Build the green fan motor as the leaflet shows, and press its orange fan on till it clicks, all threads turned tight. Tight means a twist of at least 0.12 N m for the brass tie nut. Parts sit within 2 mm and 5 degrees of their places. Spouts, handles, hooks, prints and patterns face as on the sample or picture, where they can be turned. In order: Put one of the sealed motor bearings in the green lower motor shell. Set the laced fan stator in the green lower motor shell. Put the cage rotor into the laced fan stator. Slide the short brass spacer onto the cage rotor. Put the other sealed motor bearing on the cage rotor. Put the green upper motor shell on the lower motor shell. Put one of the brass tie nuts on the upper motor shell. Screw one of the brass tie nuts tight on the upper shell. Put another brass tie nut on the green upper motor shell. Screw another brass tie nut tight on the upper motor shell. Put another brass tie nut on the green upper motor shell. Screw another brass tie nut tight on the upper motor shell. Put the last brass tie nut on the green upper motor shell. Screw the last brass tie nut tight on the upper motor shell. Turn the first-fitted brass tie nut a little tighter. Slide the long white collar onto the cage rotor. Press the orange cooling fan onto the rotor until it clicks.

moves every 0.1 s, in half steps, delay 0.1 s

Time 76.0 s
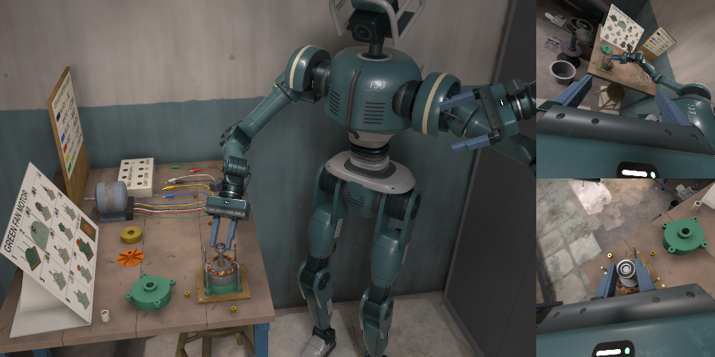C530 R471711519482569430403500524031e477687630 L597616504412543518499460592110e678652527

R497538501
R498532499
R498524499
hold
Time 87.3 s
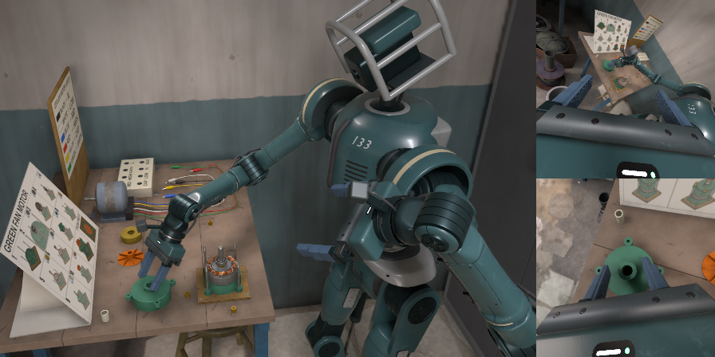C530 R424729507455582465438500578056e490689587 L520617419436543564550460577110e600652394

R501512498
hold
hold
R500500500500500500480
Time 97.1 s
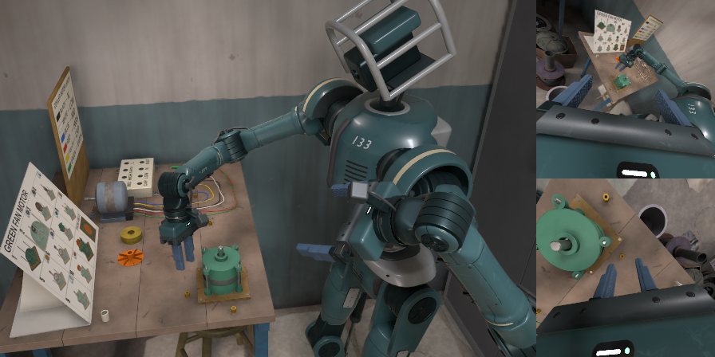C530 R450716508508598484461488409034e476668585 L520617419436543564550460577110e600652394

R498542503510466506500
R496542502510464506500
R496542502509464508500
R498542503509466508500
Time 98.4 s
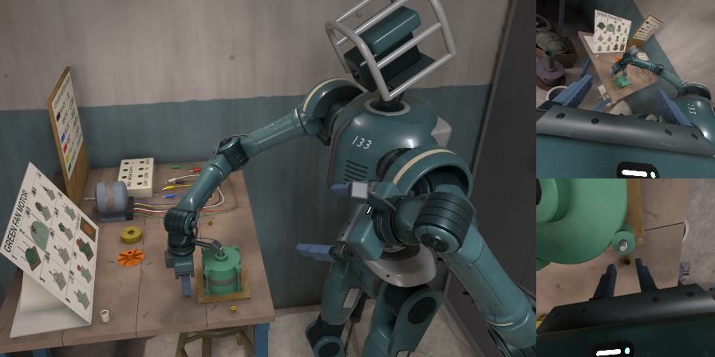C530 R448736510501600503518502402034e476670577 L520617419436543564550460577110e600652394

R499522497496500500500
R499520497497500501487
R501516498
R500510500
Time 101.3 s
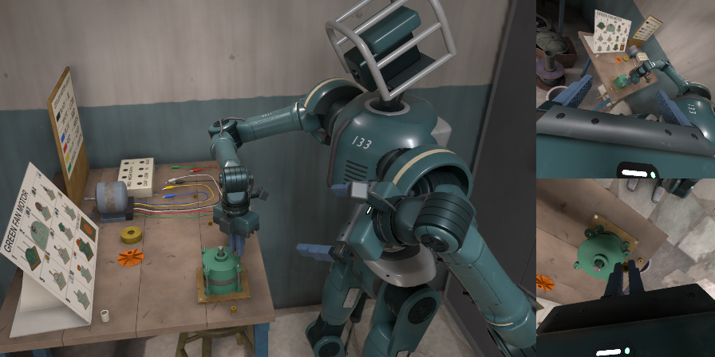C530 R483710512500600501581500441011e473660585 L519617419436543564550460577110e600652394

R500526500500490500500
R500514500
hold
hold
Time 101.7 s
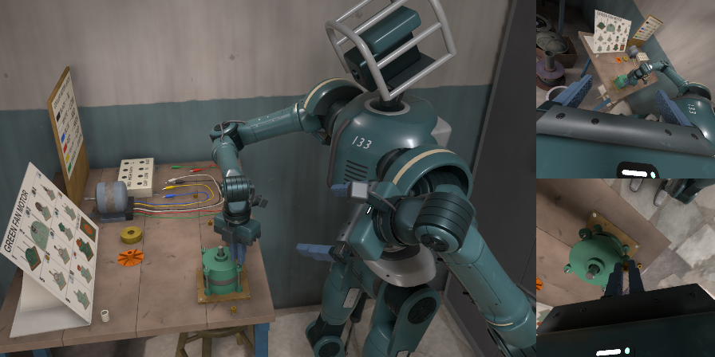C530 R483715512500600501584500446011e473662586 L520617419436543564550460577110e600652394

hold
R498500499498500499500
R498504499
R498508499
R500510500
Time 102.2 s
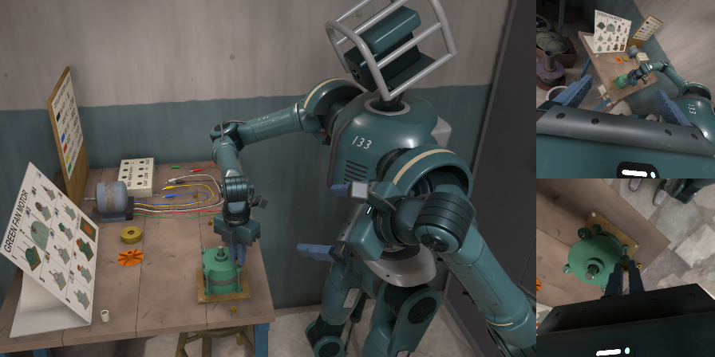C530 R483715512501600500584499446011e474663586 L520617419436543564550460577110e600652394

R500512500
R500512500
hold
R500502500
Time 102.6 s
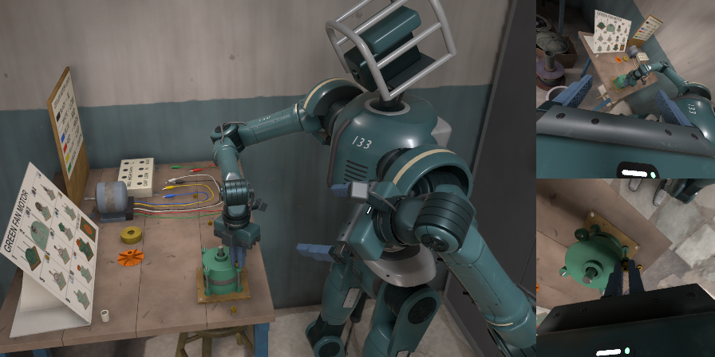C530 R483717512501600500584499446011e474664586 L520617419436543564550460577110e600652394

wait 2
R500502500500524500504
R500502500500552500500
R500502500498578499500
R500502500498598499500
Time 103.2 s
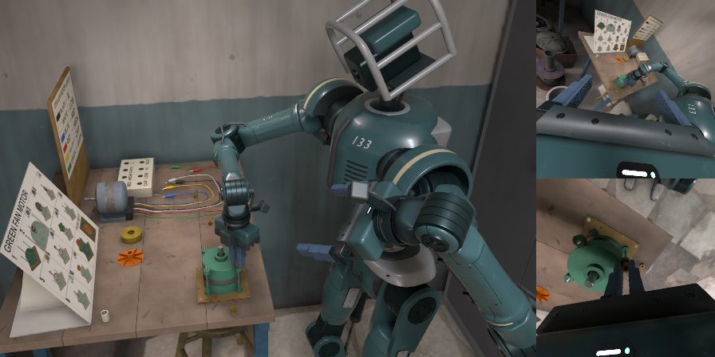C530 R483717512501600500573499431011e474665586 L520617419436543564550460577110e600652394

R500502500500606500500
R500502500500608500500e514530500
R500502500498608499500
R500502500498608499500
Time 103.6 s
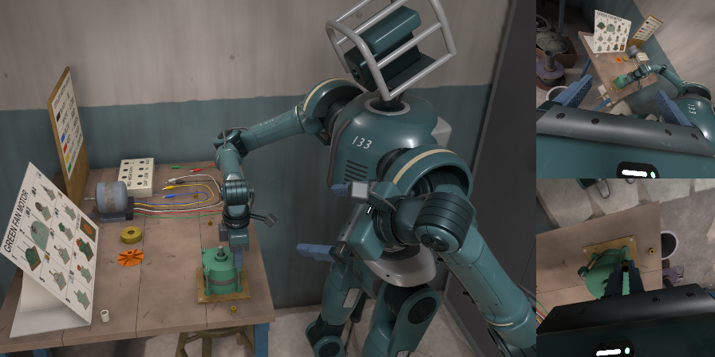C530 R483717512501600500504500400011e477670586 L520617419436543564550460577110e600652394

R500502500501606498500
R500502500499602497500e503506499
R500502500498578499500
R500502500500550500500
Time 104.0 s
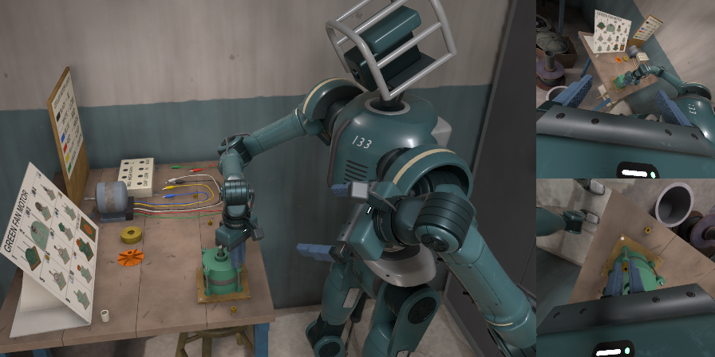C530 R483717512501600500431501427011e479673586 L520617419436543564550460577110e600652394

R500502500500538500500
R500502500500536500500
R500502500500536500500e497496501
R500502500500540500500e493488503
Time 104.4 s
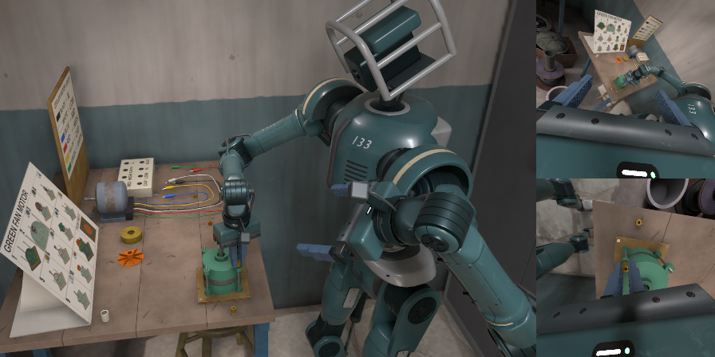C530 R483717512501600500411501454011e479675585 L520617419436543564550460577110e600652394

R500502500500564500500
R500502500500592500500e499498502
R498502499498604499500
R498502499499606497500e500502500
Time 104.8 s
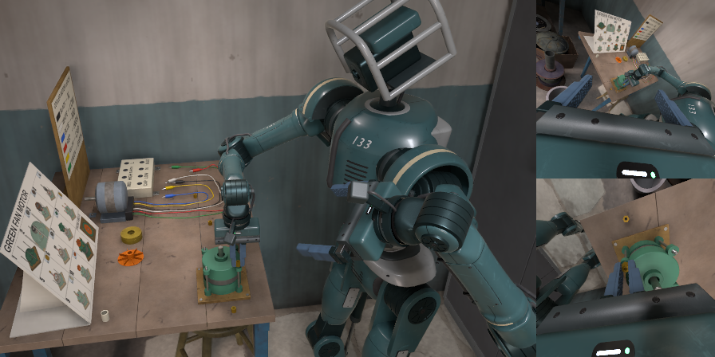C530 R483717512500600500400500502011e479673586 L520617419436543564550460577110e600652394

R498502499501606498500e498498499
R498502499500606500500
R498502499500608500500e502502501
R498502499500608500500e499498502
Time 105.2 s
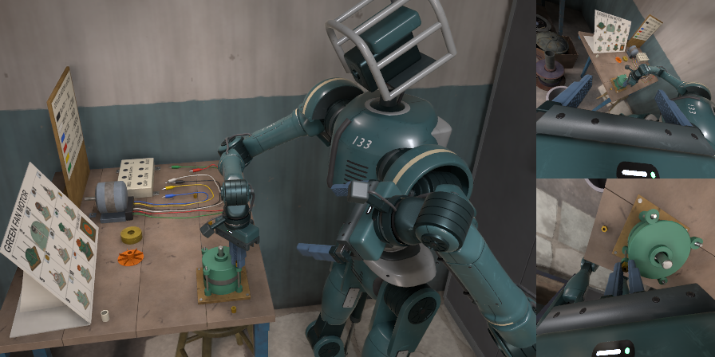C530 R483717512501600500432501574011e479675585 L520617419436543564550460577110e600652394

R498502499500606500500e497496501
R498502499498606499500
R498502499498606499500e501500503
R498502499499606497500
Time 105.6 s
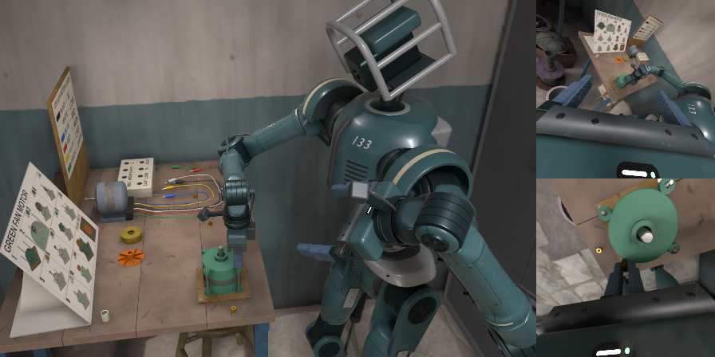C530 R483717512500600500507500600011e479675585 L520617419436543564550460577110e600652394

R497502501499608497500
R499502502500600500500e513522499
R499502502500562500500
hold
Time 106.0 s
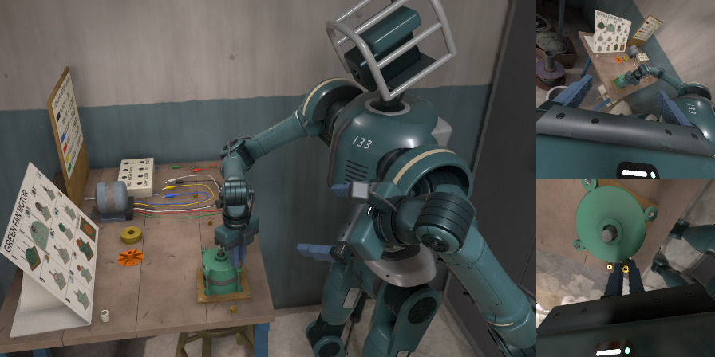C530 R483717512501600500576500565011e481677585 L520617419436543564550460577110e600652394

hold
R499502502500500500500
hold
R499502502500496500510
R499502502500474500507
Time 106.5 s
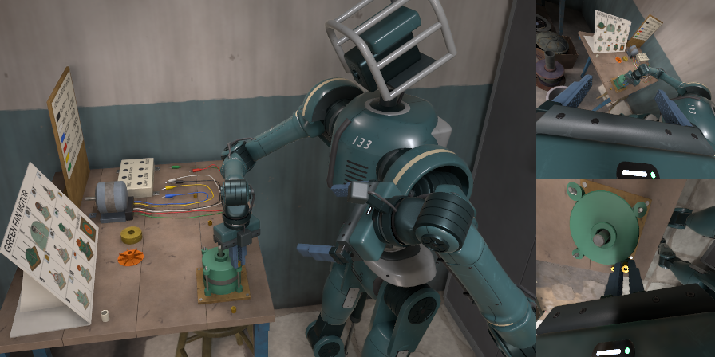C530 R483717512501600499582500557011e481678585 L520617419436543564550460577110e600652394

R500502500500448500500
R499500497500422500500
R498500499499402502500
R500500500499394502500
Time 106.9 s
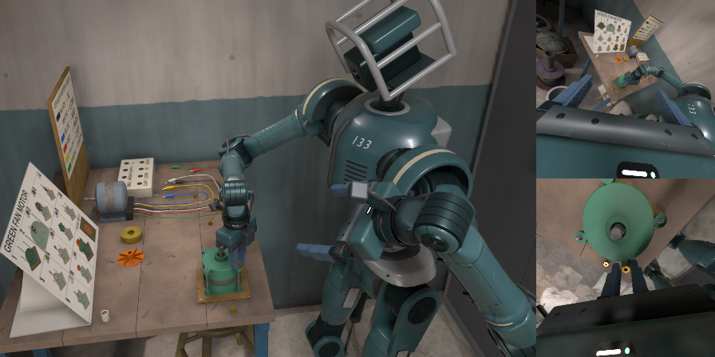C530 R483718512501600500548500588018e480675585 L520617419436543564550460577110e600652394

R502498501502390501500
R500498500500390500500
R500500500500390500500
R500500500499392502500
